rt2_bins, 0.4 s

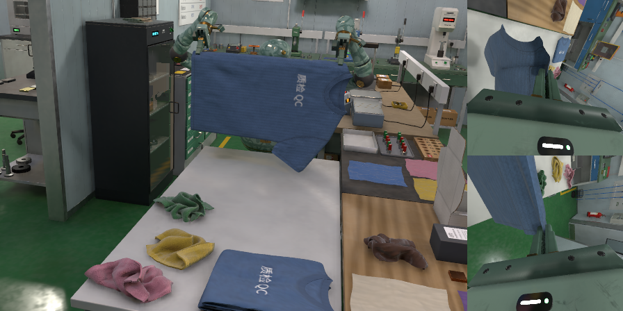R 511 -305 1333, 71 -3 -70, 70 -3 71, 4. L 545 315 1334, 71 -5 -70, 70 -4 71, 4. Base. Camera 2539 157 1599, -93 -13 -34, -15 99 5

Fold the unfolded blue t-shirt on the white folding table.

0 157 129 100 129 127 128 255 157 128 103 128 128 128 253 128 128 128
